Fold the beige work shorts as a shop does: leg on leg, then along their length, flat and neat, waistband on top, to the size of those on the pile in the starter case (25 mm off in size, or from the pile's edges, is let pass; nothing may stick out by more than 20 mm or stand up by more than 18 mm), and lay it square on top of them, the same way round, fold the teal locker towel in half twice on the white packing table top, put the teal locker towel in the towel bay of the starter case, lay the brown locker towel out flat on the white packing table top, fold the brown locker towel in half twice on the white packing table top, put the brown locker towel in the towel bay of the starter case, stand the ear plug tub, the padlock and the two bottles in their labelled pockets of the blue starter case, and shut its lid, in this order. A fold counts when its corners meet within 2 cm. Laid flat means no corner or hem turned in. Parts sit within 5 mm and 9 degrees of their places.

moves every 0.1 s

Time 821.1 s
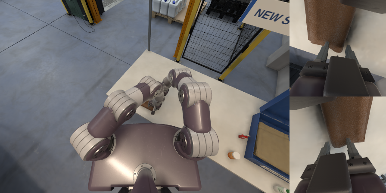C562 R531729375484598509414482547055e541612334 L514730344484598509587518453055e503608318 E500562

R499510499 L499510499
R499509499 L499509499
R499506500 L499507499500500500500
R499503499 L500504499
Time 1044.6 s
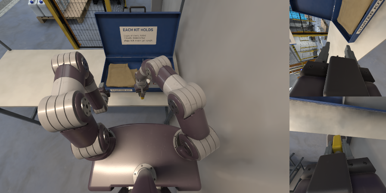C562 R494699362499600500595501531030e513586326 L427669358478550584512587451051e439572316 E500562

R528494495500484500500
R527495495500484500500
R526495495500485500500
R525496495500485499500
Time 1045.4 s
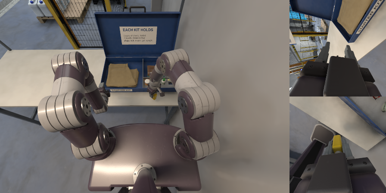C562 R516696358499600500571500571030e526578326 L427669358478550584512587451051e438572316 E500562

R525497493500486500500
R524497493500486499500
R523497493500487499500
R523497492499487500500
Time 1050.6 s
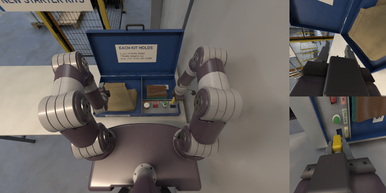C562 R556694345500600500501500600030e553571322 L427669358478550584512587451051e438572316 E500562

hold
R501503500
R503507502
R504510502
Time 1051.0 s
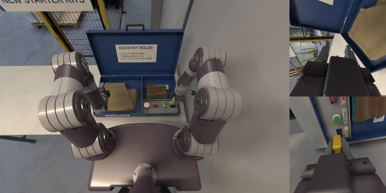C562 R556696346500600500501500600030e554573324 L427669358478550584512587451051e438572317 E500562

R504512502
R504514502
R504515501
R503516501
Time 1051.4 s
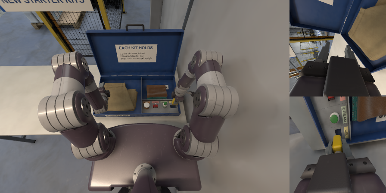C562 R558702347500600499501501600030e555579326 L427669358478550584512587451051e438572317 E500562

R502516500501499500500
R501516499
R501515499
R500514499
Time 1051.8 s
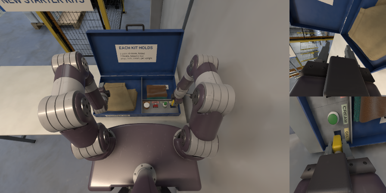C562 R559710347500600500500500600030e556586328 L427669358478550584512587451051e438572316 E500562

R500513499
R500511499
R500508499
R500504499
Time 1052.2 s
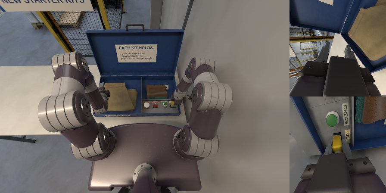C562 R559716347500600500500500600030e556591330 L427669358478550584512587451051e438572316 E500562

R500501499
hold
hold
R500500500
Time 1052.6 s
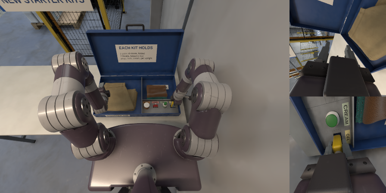C562 R559716348500600500500500600030e556591330 L427669358478550584512587451051e438572317 E500562

R500501500
R500502500
R500503499
R500504499
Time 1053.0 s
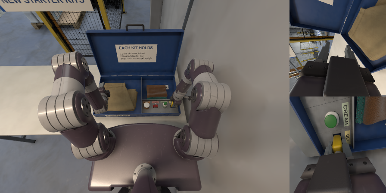C562 R559718348500600500500500600030e556593330 L427669358478550584512587451051e438572317 E500562

R500504499
R500503499
R500503499
hold
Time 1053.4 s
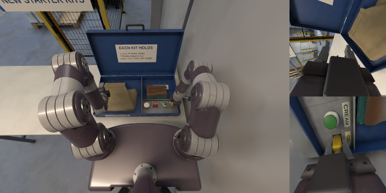C562 R559720348500600500500500600030e556595331 L427669358478550584512587451051e438572317 E500562

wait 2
R500500499
R500502499
R500503499
R500503499
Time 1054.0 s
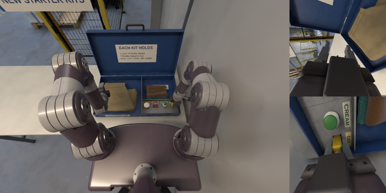C562 R558721348500600500500500600030e556596331 L427669358478550584512587451051e438572317 E500562

R500503500
R500503500
R500503499
R500502498
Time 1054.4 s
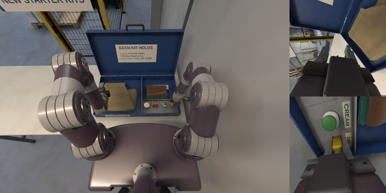C562 R558723348500600500500500600030e556598331 L427669358478550584512587451051e438572317 E500562

R500501499
hold
hold
hold
R500500499
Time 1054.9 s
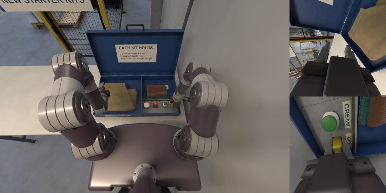C562 R558723348500600500500500600030e556598331 L427669358478550584512587451051e438572317 E500562

R500501499
R500501499
hold
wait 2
R500500499
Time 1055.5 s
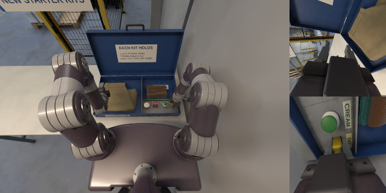C562 R558724348500600500500500600030e556599331 L427669358478550584512587451051e438572317 E500562

R500501499
hold
hold
hold
R500500499
